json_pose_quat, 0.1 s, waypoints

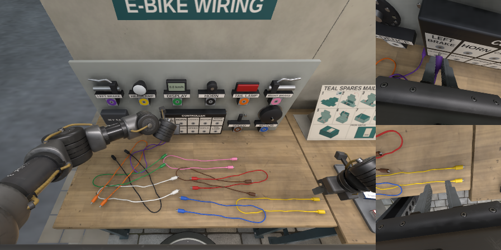R 324 -490 954, 10 1 -99, 10 -99 0, 28. L 639 93 921, 63 3 -77, 0 -100 -4, 14. Base. Head 0 52. Camera 126 -1 1595, 62 0 -78, 0 -100 0
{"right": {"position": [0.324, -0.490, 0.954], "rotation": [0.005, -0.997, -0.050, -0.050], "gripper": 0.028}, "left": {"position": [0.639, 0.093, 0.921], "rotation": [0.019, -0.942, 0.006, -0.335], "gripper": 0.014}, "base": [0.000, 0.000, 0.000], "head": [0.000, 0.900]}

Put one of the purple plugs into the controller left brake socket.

{"right": {"position": [0.324, -0.490, 0.955], "rotation": [0.003, -0.998, -0.044, -0.051]}, "left": {"position": [0.647, 0.097, 0.921], "rotation": [0.018, -0.942, 0.009, -0.334], "gripper": 0.000}, "head": [-0.015, 0.906]}
